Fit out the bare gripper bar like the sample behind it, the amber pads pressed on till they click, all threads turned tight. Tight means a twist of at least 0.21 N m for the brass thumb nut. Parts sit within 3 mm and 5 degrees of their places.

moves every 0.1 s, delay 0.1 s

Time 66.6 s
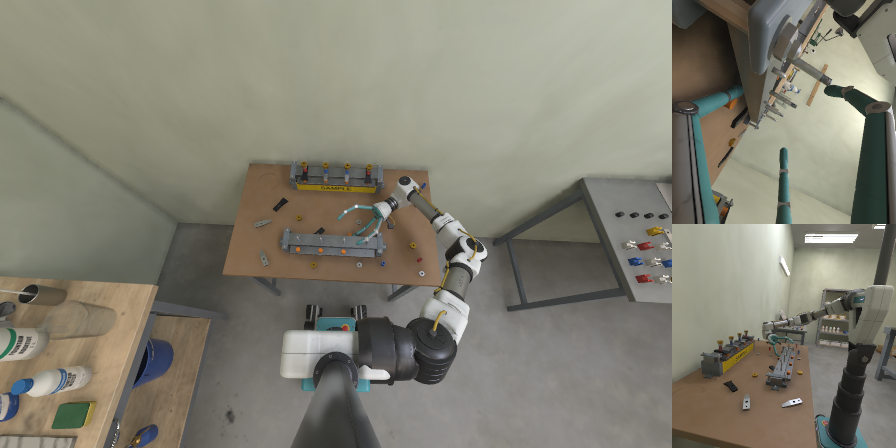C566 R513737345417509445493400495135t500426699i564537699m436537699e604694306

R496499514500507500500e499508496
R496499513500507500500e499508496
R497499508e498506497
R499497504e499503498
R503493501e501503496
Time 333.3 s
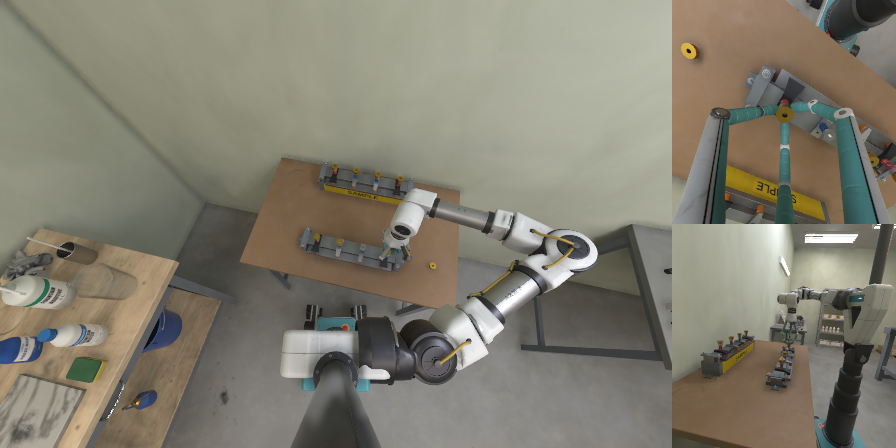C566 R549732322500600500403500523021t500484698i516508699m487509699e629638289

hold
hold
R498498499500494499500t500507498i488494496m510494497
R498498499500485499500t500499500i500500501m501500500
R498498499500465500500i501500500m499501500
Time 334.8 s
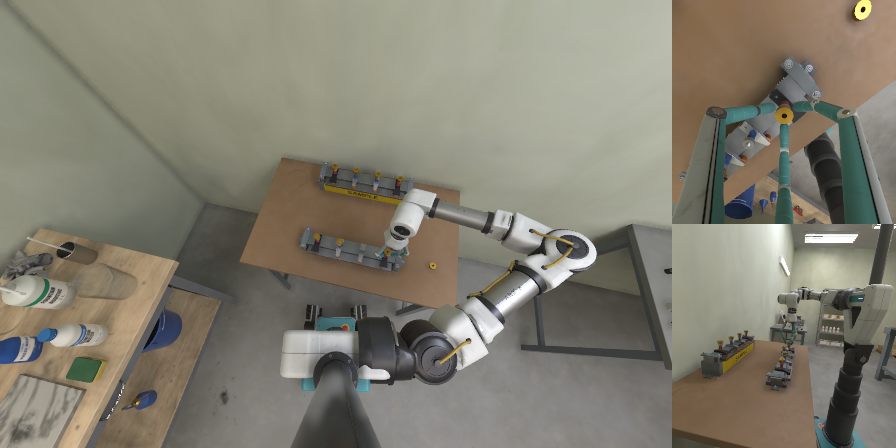C566 R549732322500600500514500401032t500478699i520511699m481512699e629639290

R499499499500424500500
R499499498500424500500e501501497
R499499498500424500500
R499499499500424500500
R499499499500425500500e503501496
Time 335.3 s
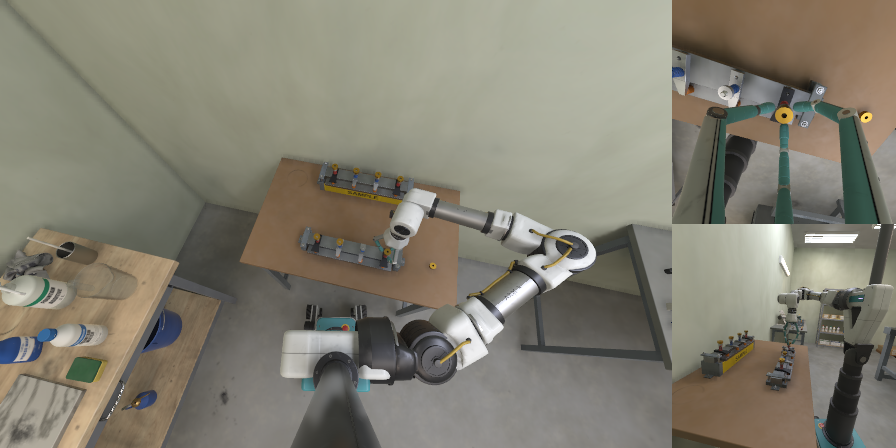C566 R549731322500600500595500468033t500478700i520511699m481512699e629639290

R499499499500425500500
R499499499500424500500
R499499499500424500500e503503496
R499499499500424500500
R499499500500425500500e503500496
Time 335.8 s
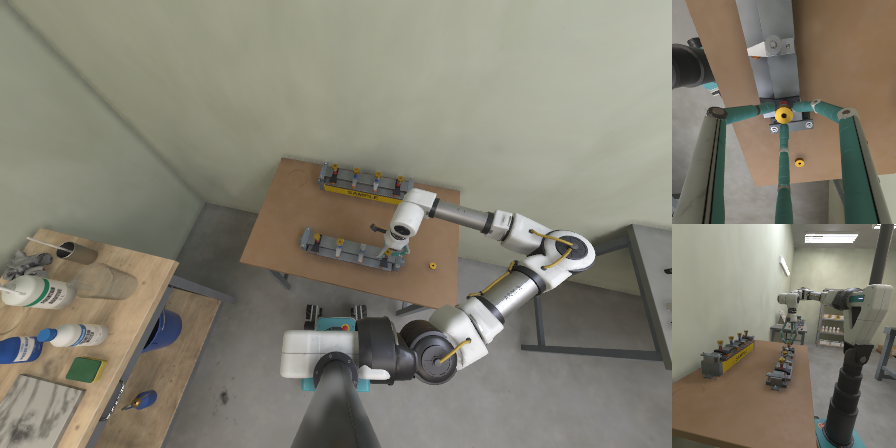C566 R549731322500600500571500570033t500478700i520511699m481512699e629640290

R499499500500425500500
R499499500500424500500
R499499499500424500500e503503496
R499499499500424500500
R499498499500429500500
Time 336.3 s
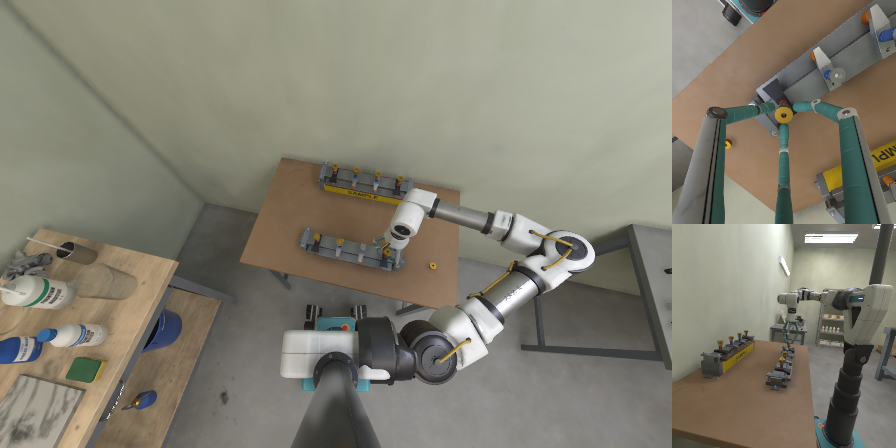C566 R549732322500600500469500595033t500478700i520511699m481512699e629640289

R499499499500449500500e501501497
R499499499500472500500
hold
hold
hold
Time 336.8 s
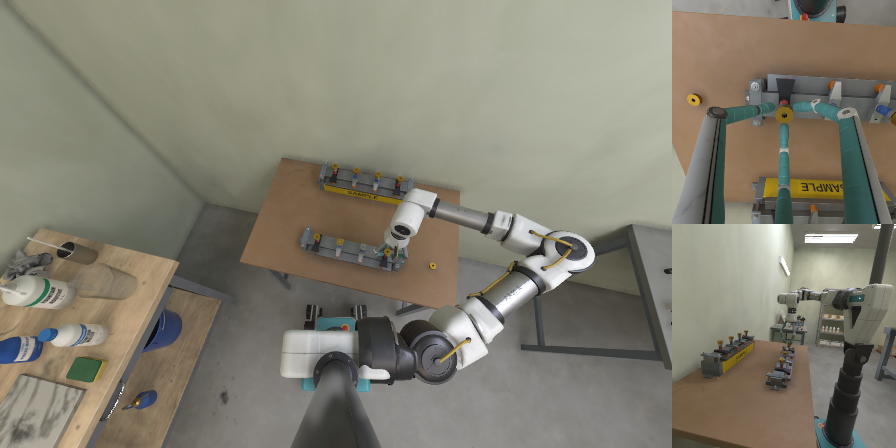C566 R550732322500600500423500564033t500478700i520511699m481512699e629641289

hold
R498499499500508500500t500505500i496498500m504497500
R499499499500519500500
R499499499500538500500t500505500i496498500m504498500
R499499499500556500500t500501500i496498500m504498500e502499496
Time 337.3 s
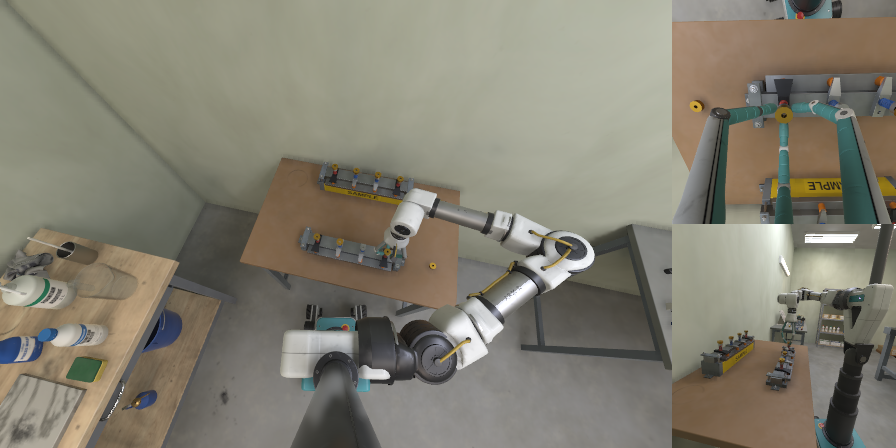C566 R549732322500600500432500573025t500481700i517510699m484509699e629641289

R499499499500568500500t500502499i498499499m501499499
R498499499500573500500t500509497i490495497m508495497
R498499499500574500500t500515495i483491494m515491494
R498499499500575500500t500519494i479489492m520489492e503500496
R498498499500575500500
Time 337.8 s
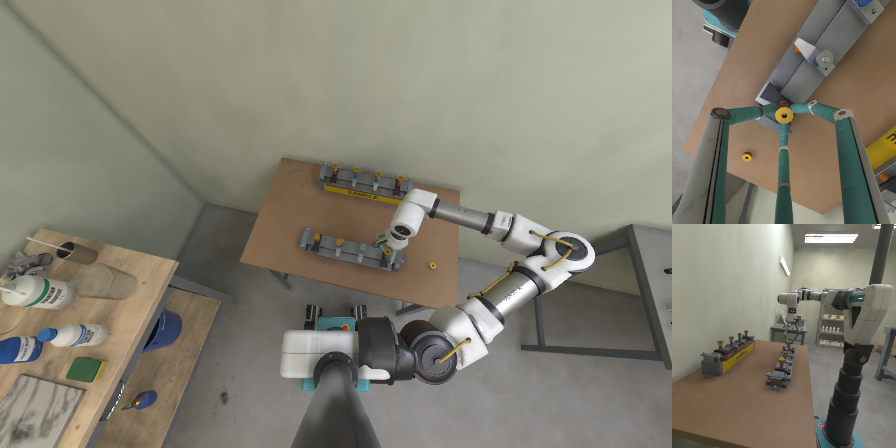C566 R549732322500600500524500597022t500483699i515509699m486508699e629640289

R498498500500575499500t500517494
R498498500500575499500i480488491e502499498
R499498500500576500500
R499498500501576500500e503499495
R499499500501575500500
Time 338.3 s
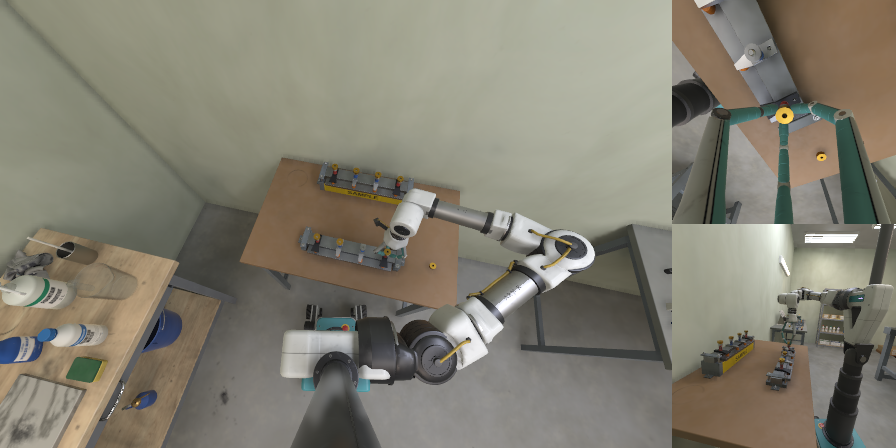C566 R549732322500600500597500523021t500484699i515509699m486508699e629640290

R499498500500575500500e502499496
R499498500500575500500
R499498500500575500500
R499498500500575499500e503498497
R499498499500576500500
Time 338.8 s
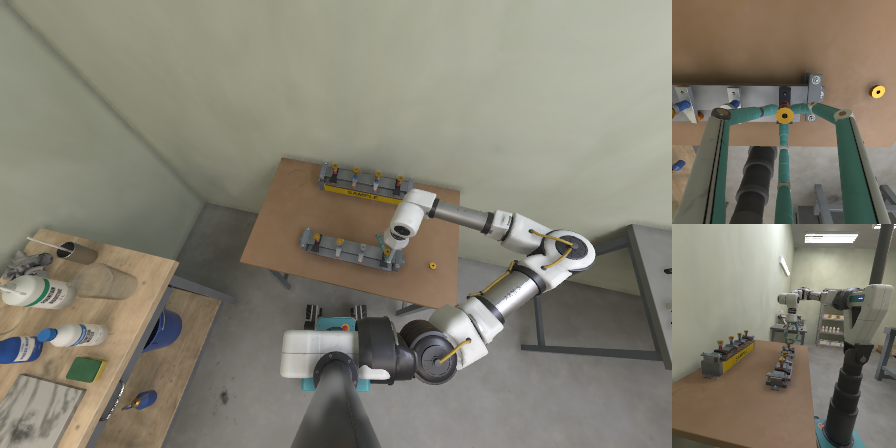C566 R549732322500600500565500424021t500484699i515509699m486508699e629640290

R499498499500576500500t500514495i482488492m518491493
R499498499500575500500i481487492m519490493e502498496
R499498499500575500500
R499498499500575499500t500515495
R499498499500575500500i480488492m518490493
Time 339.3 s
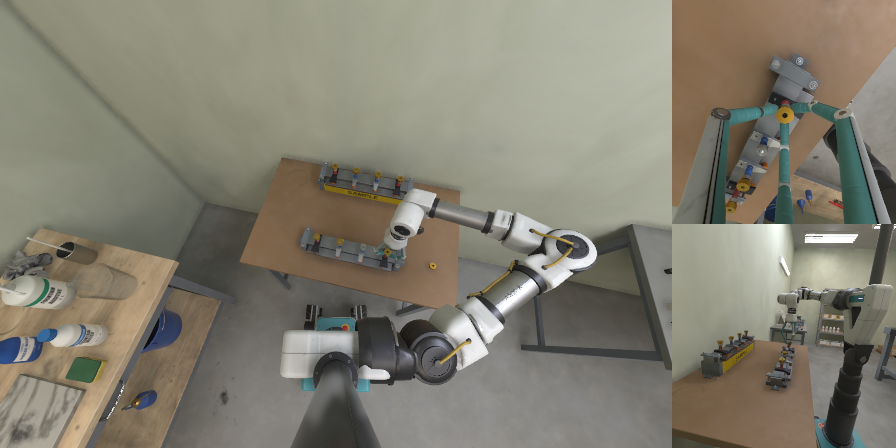C566 R549732322500600500462500407021t500484699i516509699m487509699e629639289

R499498499500575500500e503500496
R499498499500575500500
R499498499500575500500i479489492
R499498499500571500500t500516495i478489491m518489492e501499497
R499498499500551500500
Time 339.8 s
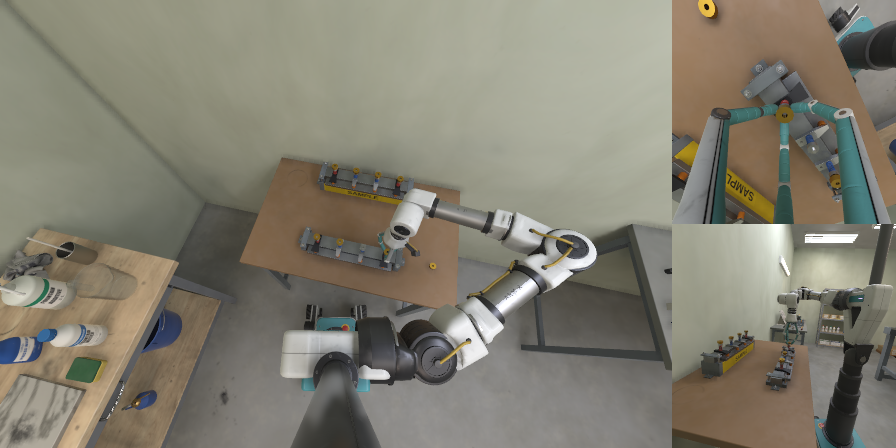C566 R549732322500600500400500491021t500484699i516509699m487508699e629639290

R498498499500528500500
hold
hold
hold
hold
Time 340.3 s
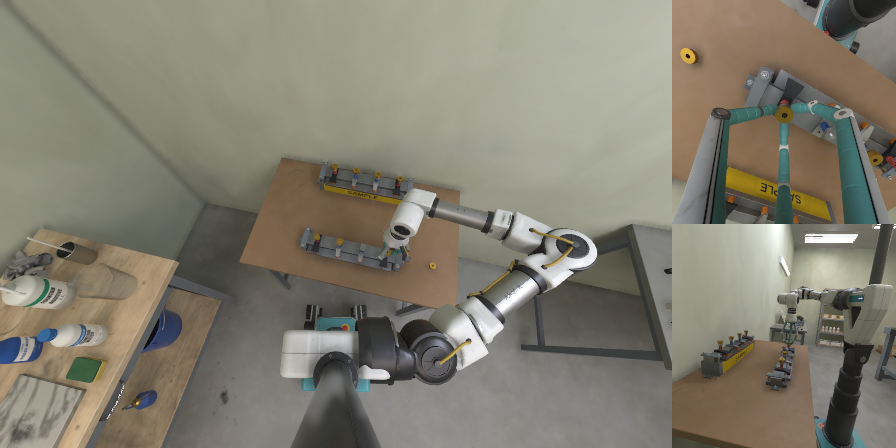C566 R549732322500600500403500525021t500483699i516509699m486508699e628638290

R498498499500494500500t500508498i489494497m510495497
R498498499500485500500t500501500i500500501m500500501
R498498499500465500500t500499500i501500500m499501500
R498499499500446500500t500499499i502501499m499501499e502502497
R498499499500433500500t500499499m499502499
R499499499500427500500t500498500i502501500m499502500
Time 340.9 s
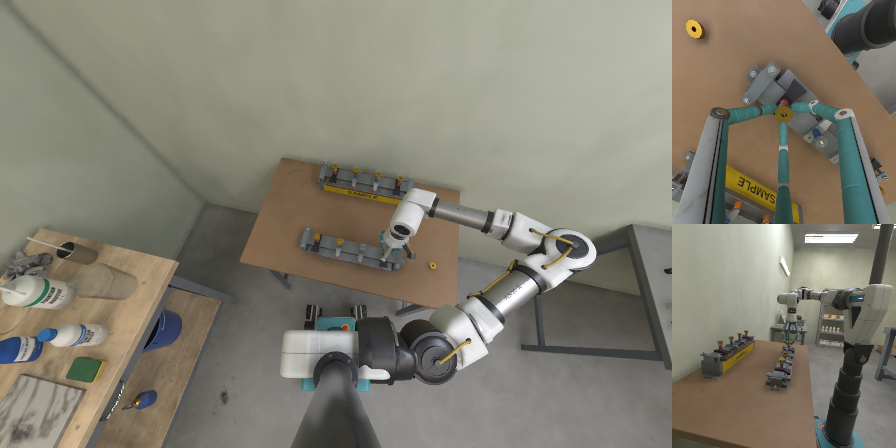C566 R549732322500600500400500492025t500481699i517510699m484508699e628639290

R499499499501425500500t500498500i502501500m498502500e503501495
R499499498501424500500i501500500
R499499498501424500500t500498500i501500500m498501500
R499499498500425499500e503504497
R499499499500425499500
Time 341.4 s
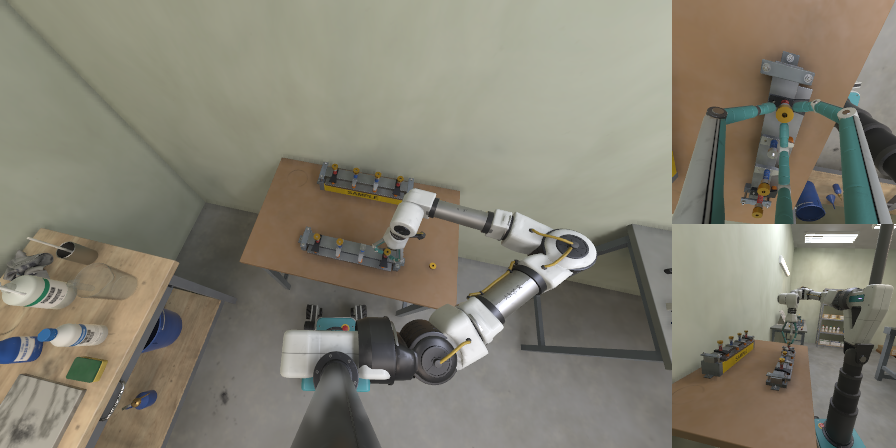C566 R549732322500600500461500408031t500478699i519511699m482511699e629639290

R499499499500425500500m499500500e501501497
R499499499500424500500m499500501
R499499498500424500500
R499498499500424500500e503502496
R499499499500425500500
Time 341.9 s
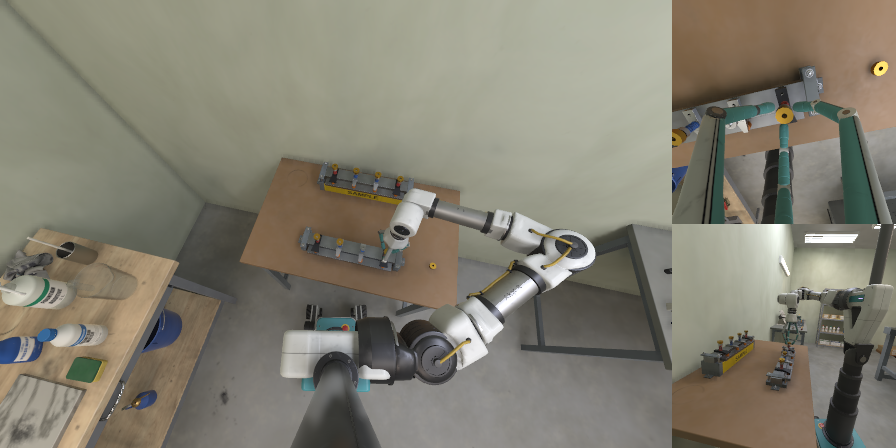C566 R549732322500600500564500423032t500477699i519511699m480511700e629639290

R499499499500425500500e504500495
R499499499500425500500
R499499499500424500500
R499499499500424500500e504501495
R499499499500424500500
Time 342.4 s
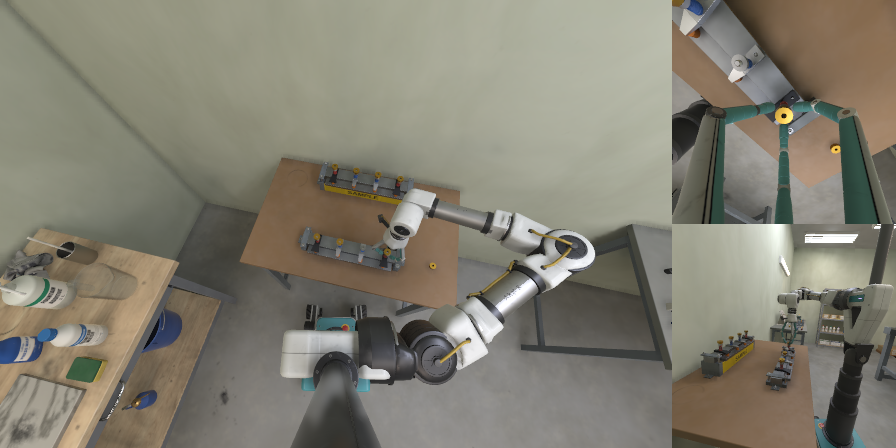C566 R549732322500600500597500522032t500477699i519511699m480511700e629640290

R499499499500425500500
R499499499500425500500e504502495
R499499499500425500500
R499499500500424500500
R499499499500424500500e501501497
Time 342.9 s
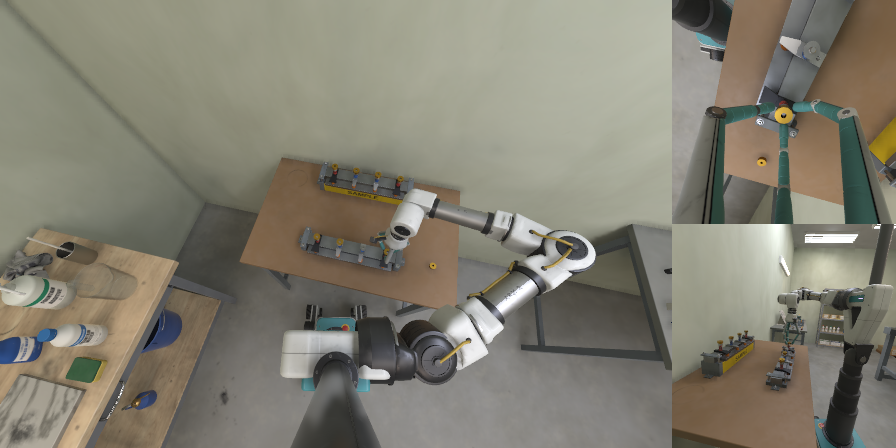C566 R549732322500600500524500597032t500477699i519511699m480511700e629640289

R499499500500424500500
R499498499500429500500
R498499499500449500500
hold
hold
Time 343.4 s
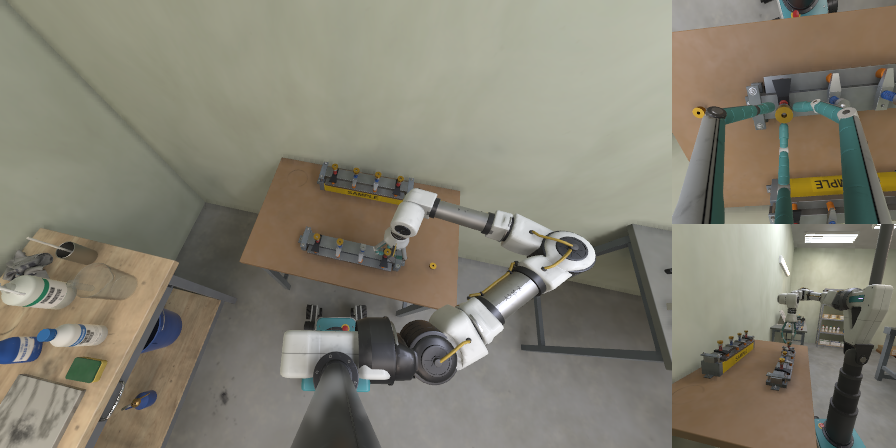C566 R549731322500600500430500571032t500477699i519511699m480511700e629640289

hold
hold
hold
R499498499500507500500t500504501i496498501m505497500
R499498499500518500500
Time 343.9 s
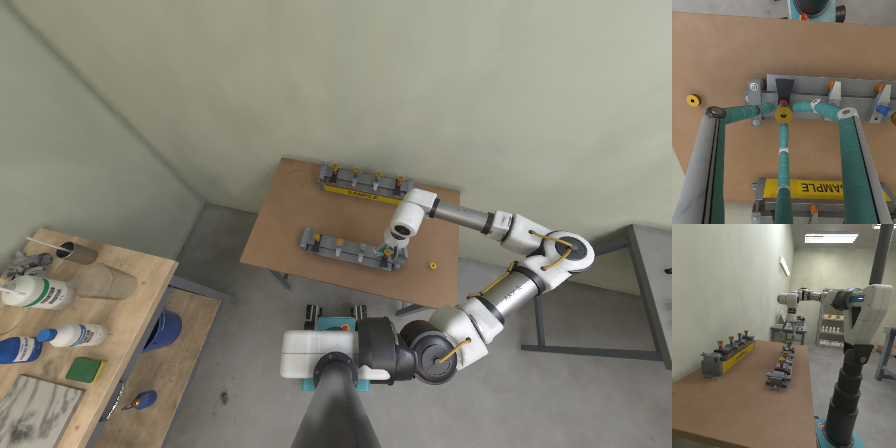C566 R549732322500600500424500565032t500478699i519511699m481511700e629641289

R499499499500538500500t500505500i496498500m505497500e502497496
R499499499500556499500t500502500i495497500m501500500
R499499499500568499500t500502499i498499499m502498499
R499499499500572500500t500509497i490495496m509494496
R499499499501574500500t500514495i484493494m516491494e502501496
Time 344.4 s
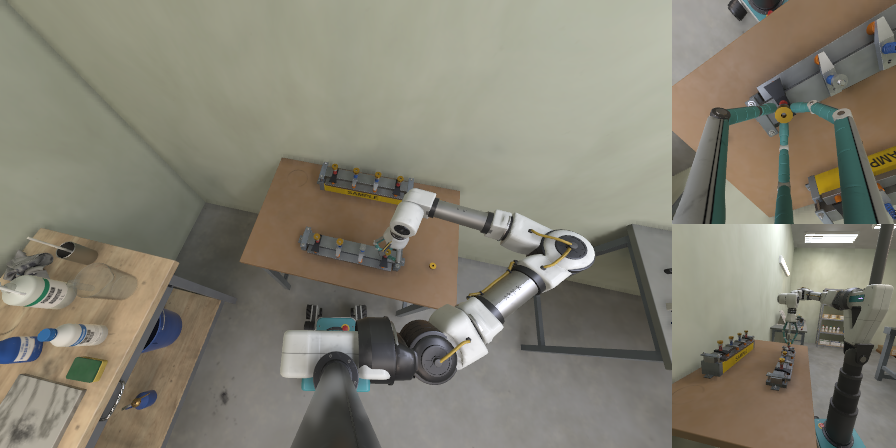C566 R549732322500600500481500598024t500481700i516508700m485509700e629640290

R499499499501575500500i483494494m515490494
R499499499500575500500
R499499499500575500500t500513496i481494493m516488493e504500495
R499499499500575500500t500511497i483495495m514489495
R499499499500575500500
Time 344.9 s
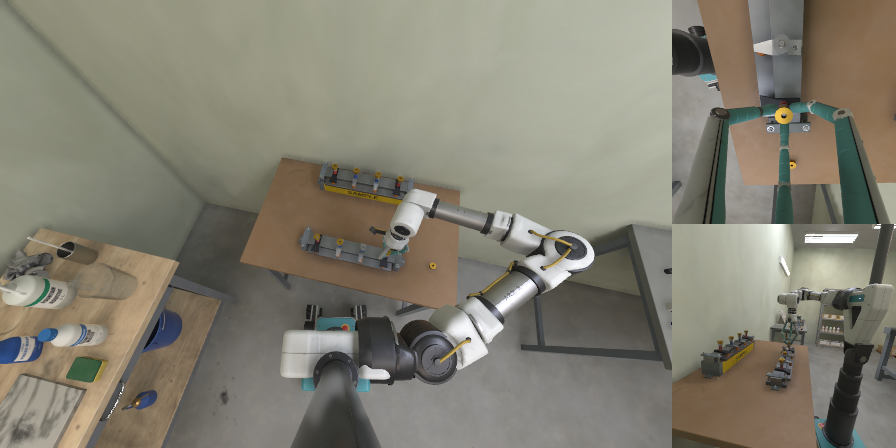C566 R549732322500600500578500562021t500483699i515507699m486509699e629640290

R498499499500575500500e503499496
R499499499500575500500m515489494
R498499498500575500500
R498499498500575500500e503499496
R498499499500575500500
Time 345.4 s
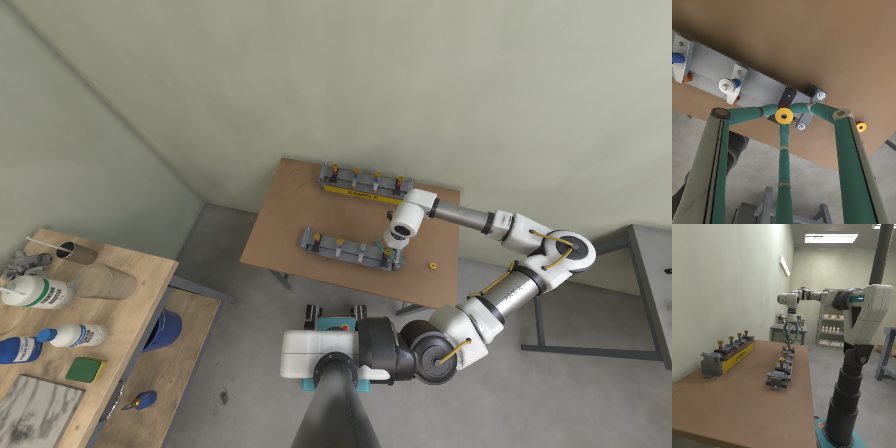C566 R549732322500600500591500459021t500483699i515508700m485509700e629640289

R498499499500575500500t500512496i482494493m516488493
R498499499500575499500t500513496i479493492m518487492e501500499
R498499499500575500500t500515495i477492491m520485491
R498499499500575500500i476491491m521485491e500499498
R498499499500575500500i476492491
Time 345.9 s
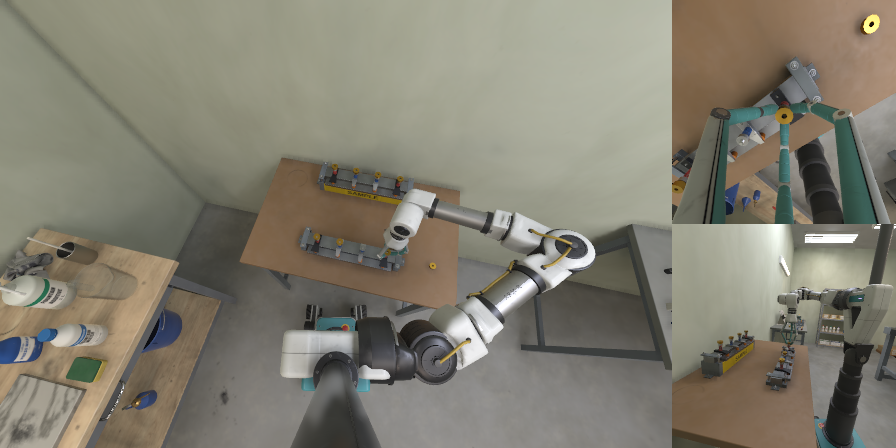C566 R549732322500600500506500400021t500483699i515508699m486509699e629639290

R498498499500575500500
R498499500500575500500e503500496
R498499500500576500500
R498499500500576500500
R498499500500575500500e501500497
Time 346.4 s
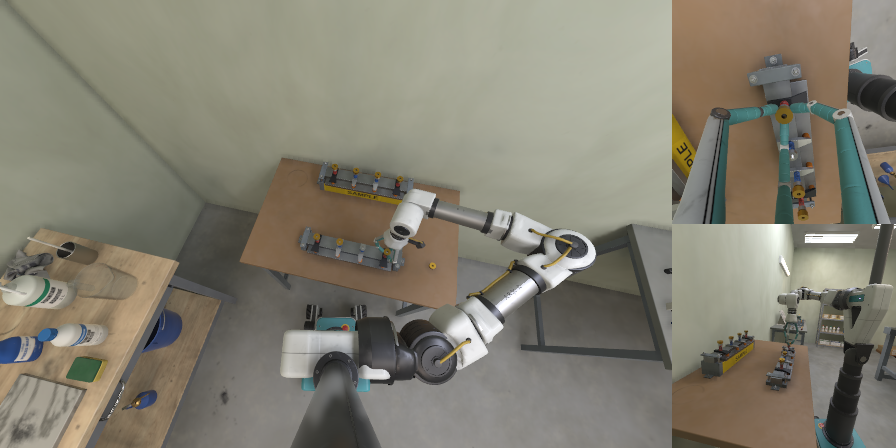C566 R549732322500600500414500449021t500483699i515508699m486509699e628639290

R498498500500571500500
R498498500500551500500
hold
hold
Ri476494491
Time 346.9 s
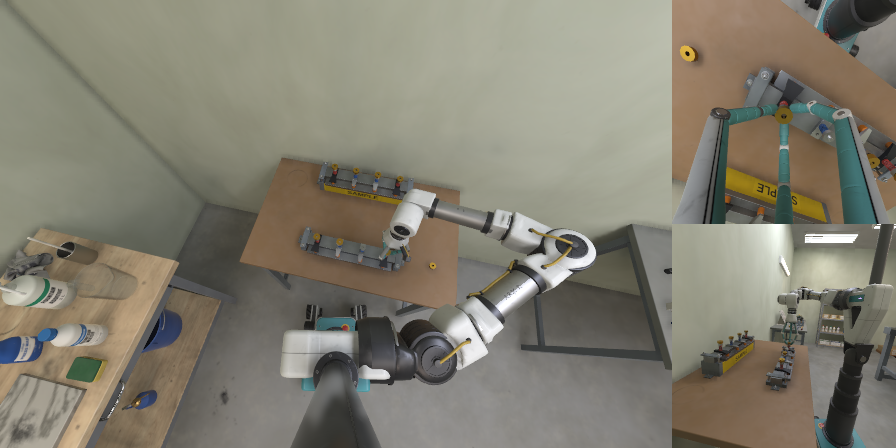C566 R549732322500600500403500523021t500483699i515508699m485509699e628639290

hold
hold
R498499501501494500500t500508498i488496496m511493496
R498499501501485500500t500499500i500499500m501500500
R498499501501465500500i501500500m499501500e501501497
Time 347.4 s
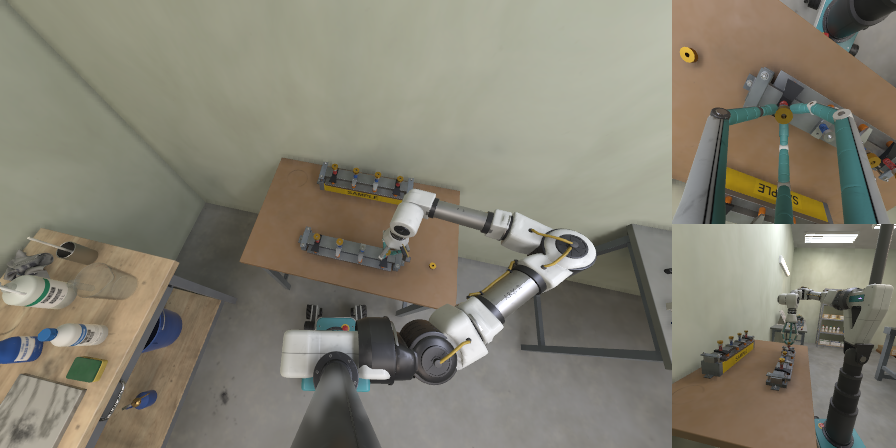C566 R549732322500600500402500521022t500482699i515508699m485508699e628639290

R499499500500446500500t500499500i501501500m499501500
R499499500500432499500t500499500i501501500m498502500
R499499499500427499500t500498500i502501500e501501498
R499498499500425500500i503501500m498502500
R499498499500425500500
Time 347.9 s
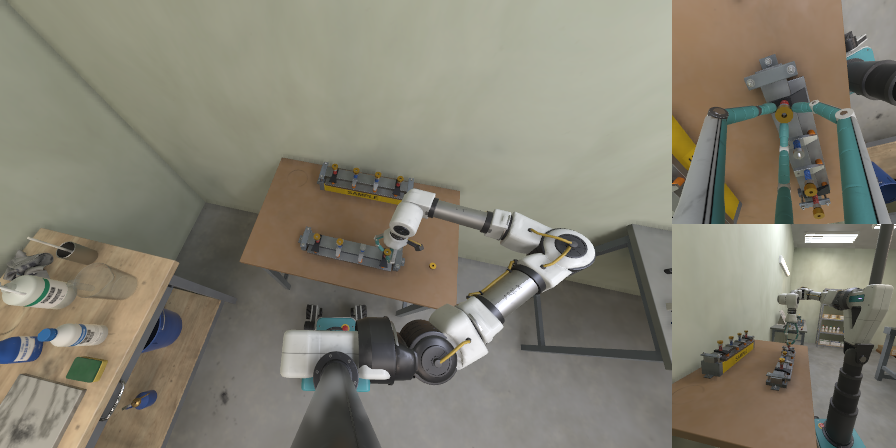C566 R549732322500600500418500442029t500479699i518511700m482510700e628639290

R499499498500425500500m498501500e504503495
R499499498500424500500t500499500
R498499498500424500500e503499496
R498499499500424500500
R499499499500425500500
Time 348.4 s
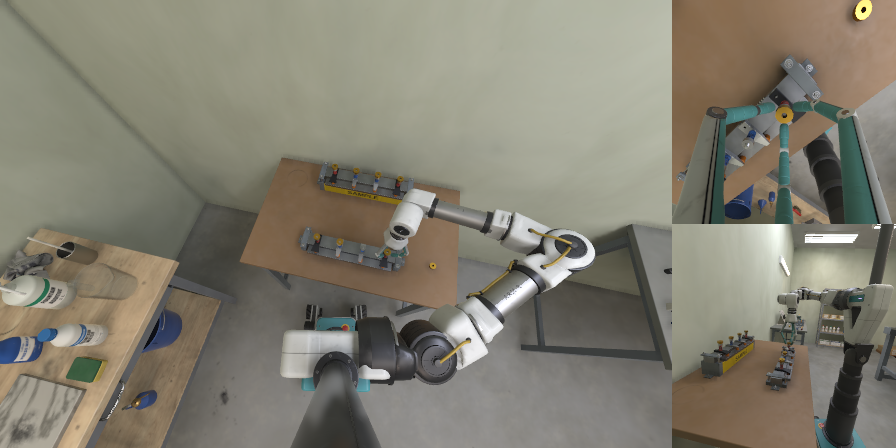C566 R549732322500600500515500401033t500478699i520511700m480512700e629639290

R499499499500425500500e505504495
R500499499500425500500
R499499499500424500500e503500496
R499499499500424500500
R499499499500424500500
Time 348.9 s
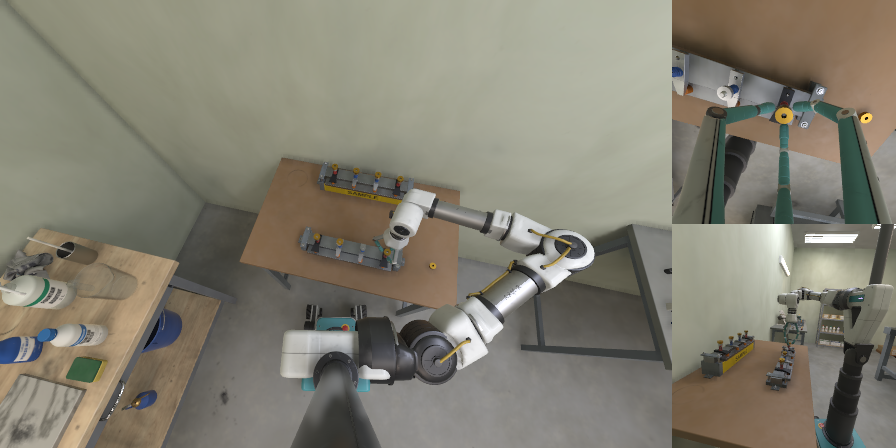C566 R549732322500600500595500468033t500478699i520511700m480512700e629640290

R499499499500425500500e504501495
R499499499500425500500
R499499499500425500500
R499499499500425500500e504503495
R499499499500425500500
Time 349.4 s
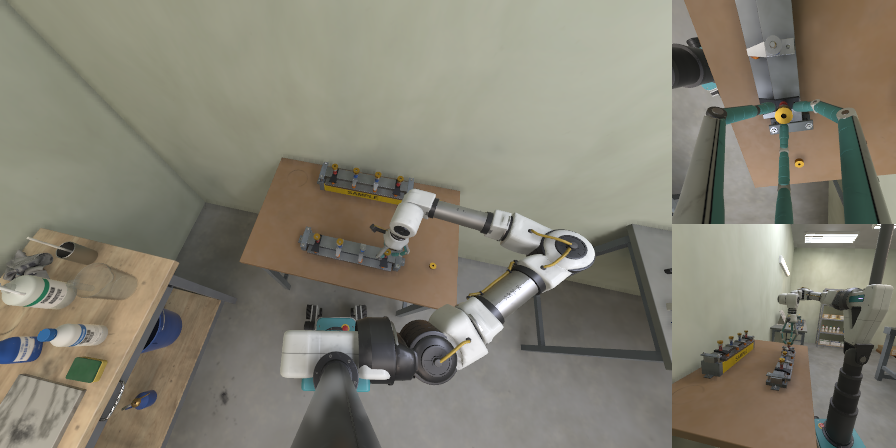C566 R549732322500600500571500570033t500478699i520511700m480512700e629640290

R499499499500424500500e504501495
R499499499500424500500
R499499500500424500500
R499499500500425500500e503501496
R499499500500429500500
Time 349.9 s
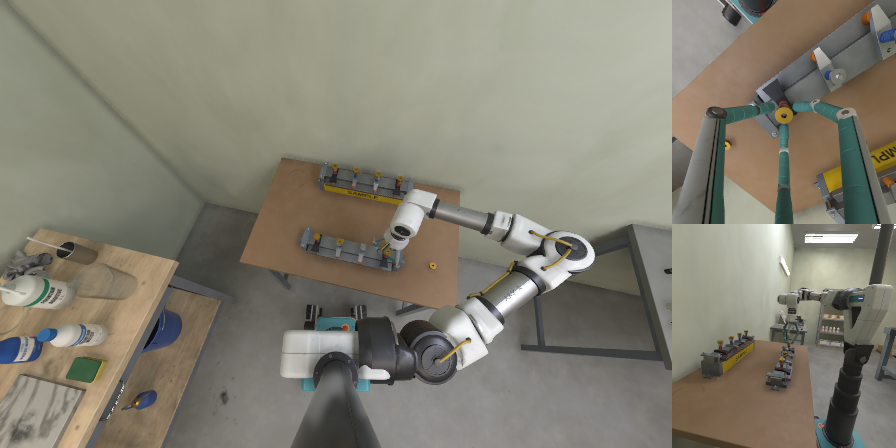C566 R549732322500600500469500595033t500478699i520511700m480512700e629641289

R498498499500449500500
R498498499500472499500
hold
hold
R499499499
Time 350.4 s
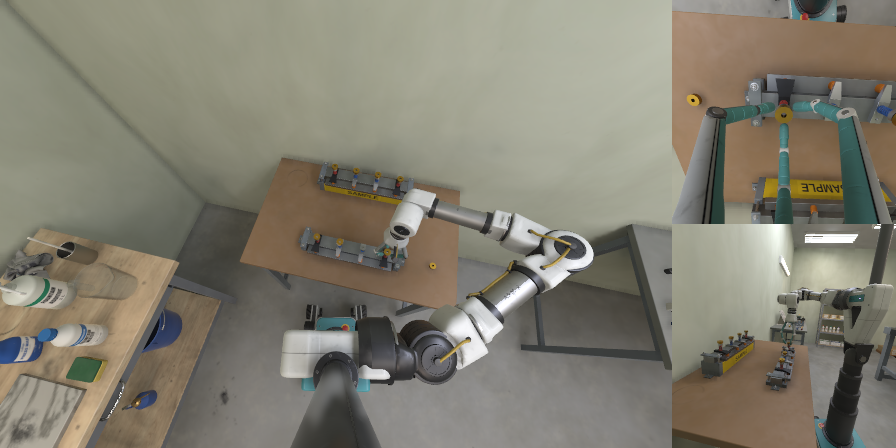C566 R549732322500600500423500564033t500478699i520511700m480512700e629641290

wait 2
Rt500502500i497498500m503498500
Rt500505500i495497500m505497500
Ri495497500
Rt500504500m504498500
Rt500510496i485492494m514492494
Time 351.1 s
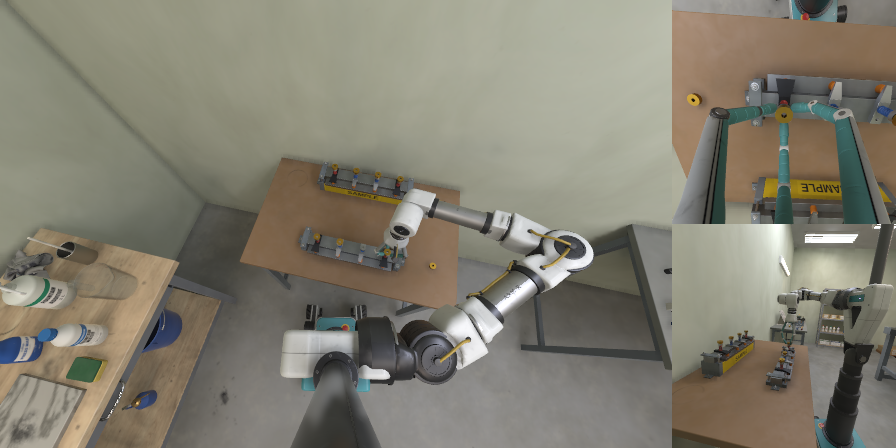C566 R549732322500600500423500564024t500482700i516509700m484509700e629641290

Rt500520492i473485487m526485488
R499499499500504500500t500521491i472484486m527484487
R499499499500523500500t500519493i473484487m525486488
R498498499500545500500t500521492i470483486m528485487e503499496
R498498499500561500500t500523491i468481484m530484485
R498498499500568500500i467481483m531483485
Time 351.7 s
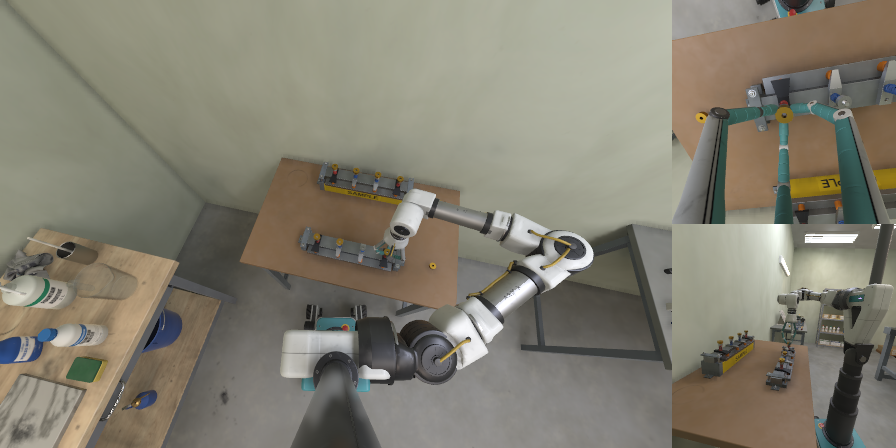C566 R549732322500600500447500585020t500483698i515508699m486508699e629641290

R498498499501570500500e502499496
R498498499501570500500t500527489i463479480m535481482
R498498499500570500500t500526490i464479482m534483483
R498498499500571500500t500527489i463478480m536482482e503501496
R498498499500571500500t500530487i459475477m540480478
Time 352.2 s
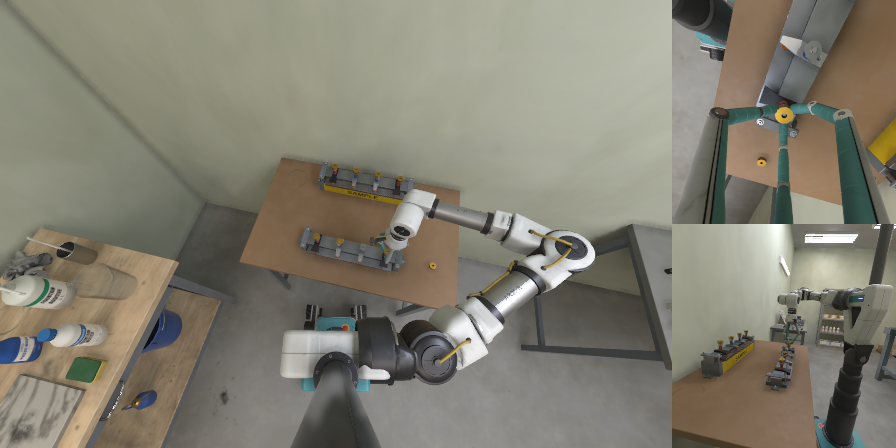C566 R549732322500600500544500590020t500484698i515508699m486507699e629640290

R498498499500571500500t500534485i455473473m544477475e501500497
R498498500500571500500m544478475
R498498500500571500500m544477475
R498498500500571500500e502499496
R499498500500570500500
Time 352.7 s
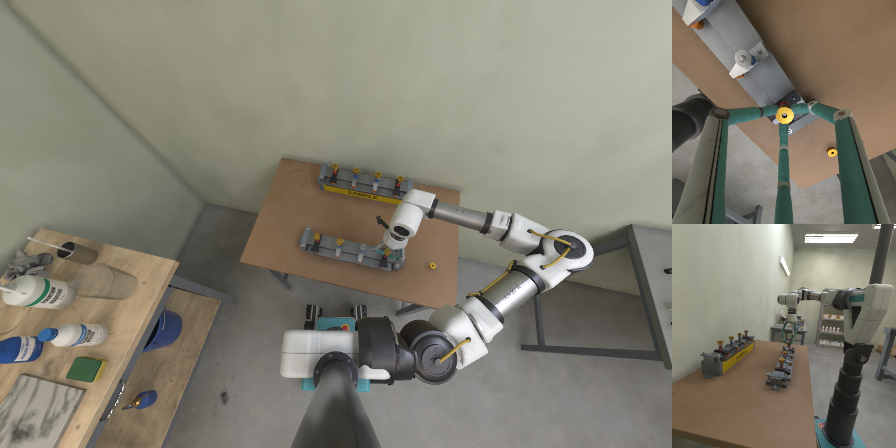C566 R549733322500600500600500508019t500484698i515509699m486507698e629640290

R499498500500570500500
R499498500500571500500e502501496
R499498499500571500500t500532486i456473473m544478475
R500498498500571499500
R500498497500571499500e503498495
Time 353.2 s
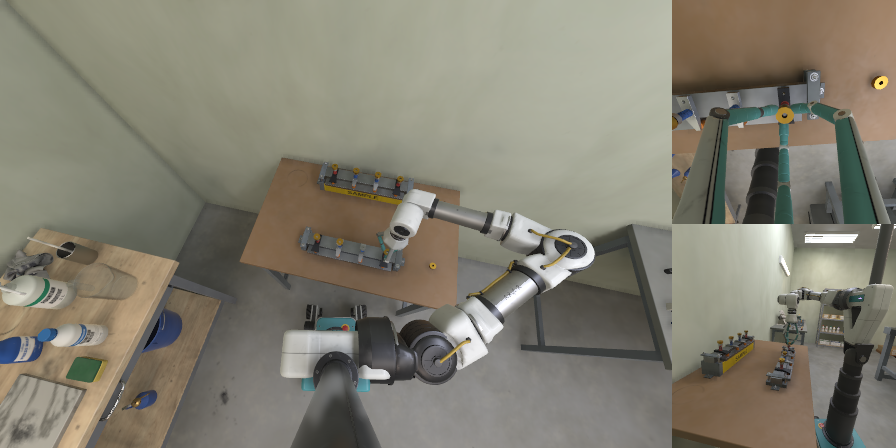C566 R549733322500600500559500419019t500484697i515508699m487508698e629640290

R500498496500571500500t500526490i462478480m536483482
R499498496500571500500i461478479
R499498496500571500500t500531487i455477475m538479478
R499498496500571500500t500535485i449477471m540475476e500498498
R499498496499568500500t500534485i448480472m537474477
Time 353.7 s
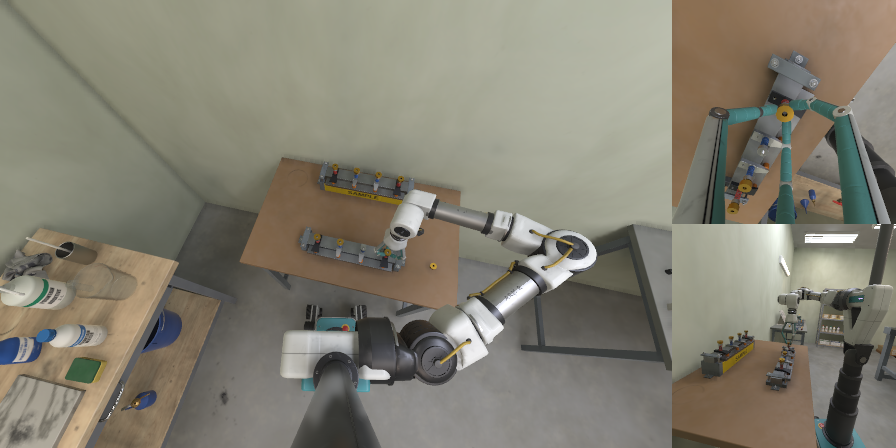C566 R549732321499600501461500408020t500483698i519503699m492510698e629639289

R499498495499557500500i447483472m534473478
R497498496500543500500i449489474m532468478
R496497496499533500500t501531487i452495477m528465480
R495497496499528500500t501529489i453500480m523462481
R495497496499527500500t501527489i454504481m519460482
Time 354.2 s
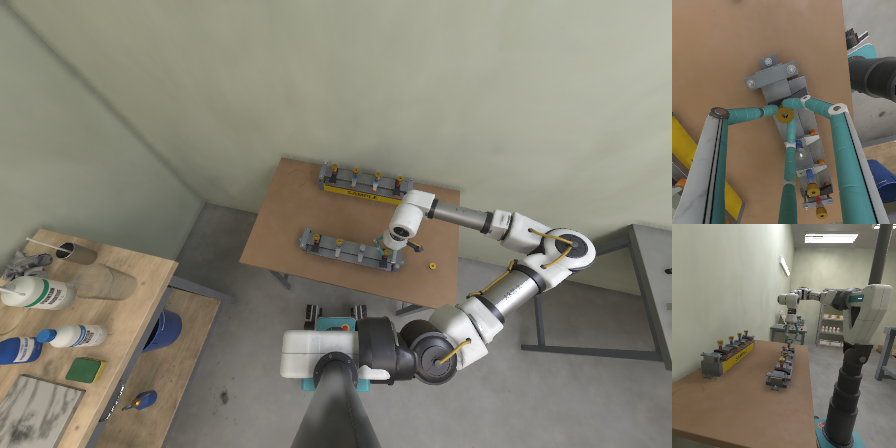C566 R548732322500600501410500457020t500484697i516494697m497516697e628639289

R495497496500525500500t501526490i454507482m516459483e501499498
R495497496500518500500t501525491i455510484m513458484
Rt501525491i455512484m512456484
Rt502525491i457513485m512457484
Rt502524491i466516488m514459484
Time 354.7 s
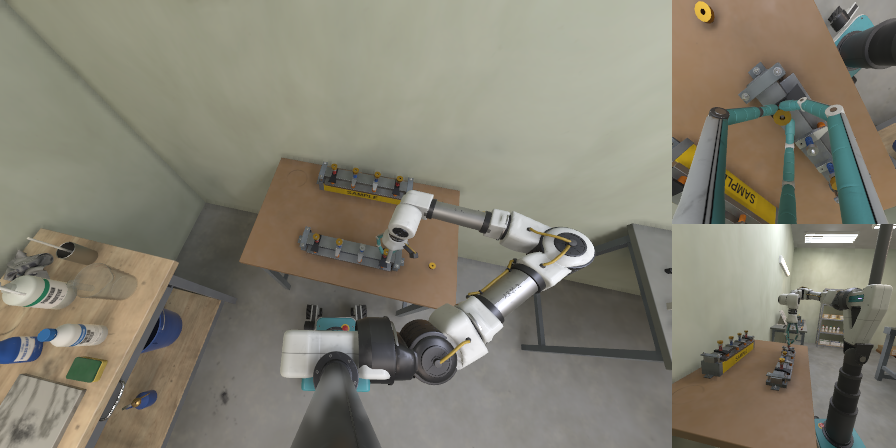C566 R548733321500600500401500483018t500483698i511492696m494515698e627638291

R495497502t502522492i469516490m512462486
R495497502500500500500t502521493i471517492m511464488
Rt502520493i472517492
Rt502520493m511465488
R496496502t501510497i486507497m508484495
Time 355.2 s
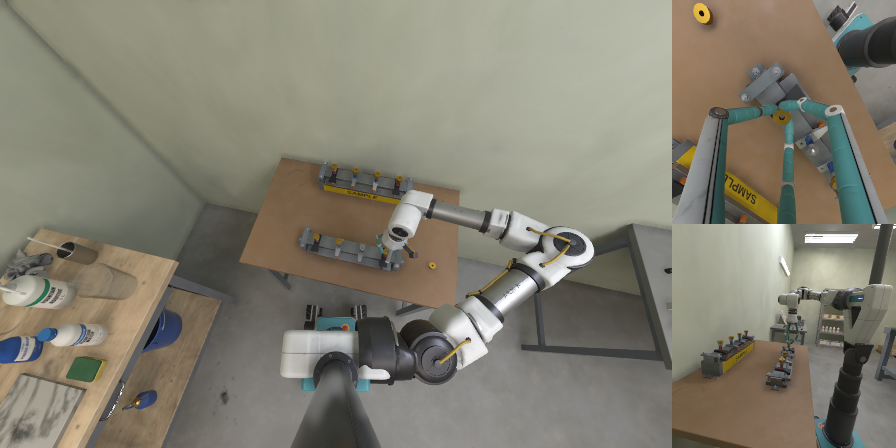C566 R548733322500600500401500484019t500483698i511492696m493514698e627638291

R498494503t500501500i499500500m500501500
R499491503t500499500i500501500m499500500
R499488503t500499500i500501499m498500500
R499486501t500499499i499502499m497500500
R499485500t500498499i499502499m497501500
R499488499t500494500i507511501m491501501
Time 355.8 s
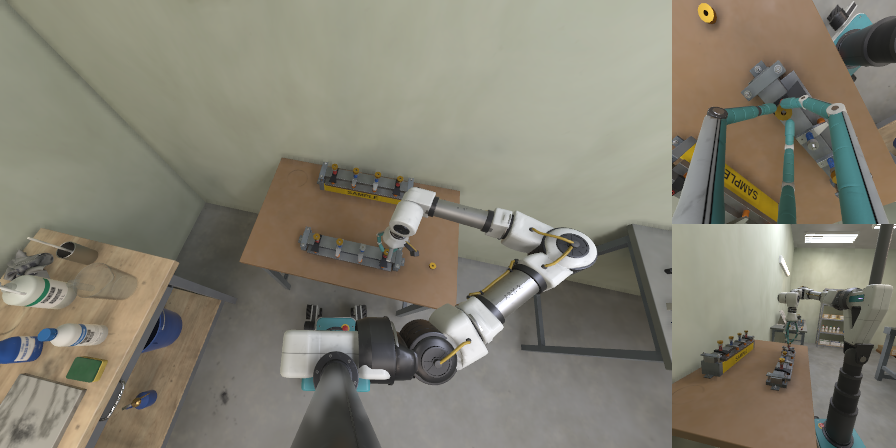C566 R549730322500600500401500484024t500480698i516492697m492516698e628638290

Rt500495501i508515502m490499501
R500496498t500498501i506515502m491497501
R500498499t500500501i502509502
Rt500500501i501505501m497498501
hold
